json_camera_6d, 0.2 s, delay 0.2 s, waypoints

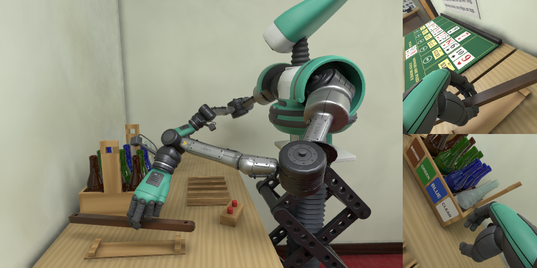R -112 83 1137, -27 91 32, -87 -9 -48, 29, tips 15 25 125, 24 69 126, 6 69 125, -10 40 66, -22 39 60. L -161 221 676, -26 93 27, 21 -22 95, 14, tips 15 -31 124, 24 -60 125, 7 -61 125, -10 -41 58, -22 -41 52. Base. Camera 1238, -1 -98 -21
{"right": {"position": [-0.112, 0.083, 1.137], "rotation": [0.408, 0.409, -0.816, -0.872, -0.090, -0.481], "gripper": 0.029, "thumb": [0.015, 0.025, 0.125], "index": [0.024, 0.069, 0.126], "middle": [0.006, 0.069, 0.125], "ring": [-0.010, 0.040, 0.066], "little": [-0.022, 0.039, 0.060]}, "left": {"position": [-0.161, 0.221, 0.676], "rotation": [-0.941, -0.306, 0.142, 0.214, -0.219, 0.952], "gripper": 0.014, "thumb": [0.015, -0.031, 0.124], "index": [0.024, -0.060, 0.125], "middle": [0.007, -0.061, 0.125], "ring": [-0.010, -0.041, 0.058], "little": [-0.022, -0.041, 0.052]}, "base": [0.000, 0.000, 0.000]}

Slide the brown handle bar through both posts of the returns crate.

{"right": {"position": [-0.112, 0.083, 1.137], "rotation": [0.408, 0.409, -0.816, -0.872, -0.090, -0.481], "gripper": 0.029, "thumb": [0.015, 0.024, 0.125], "index": [0.023, 0.069, 0.125], "middle": [0.006, 0.070, 0.125], "ring": [-0.010, 0.040, 0.065], "little": [-0.021, 0.039, 0.060]}, "left": {"position": [-0.185, 0.189, 0.641], "rotation": [-0.838, -0.369, 0.402, 0.494, -0.204, 0.845], "gripper": 0.000, "thumb": [0.018, -0.053, 0.116], "index": [0.022, -0.050, 0.122], "middle": [0.006, -0.049, 0.120], "ring": [-0.010, -0.041, 0.057], "little": [-0.022, -0.042, 0.051]}, "base": [0.000, 0.000, 0.000]}
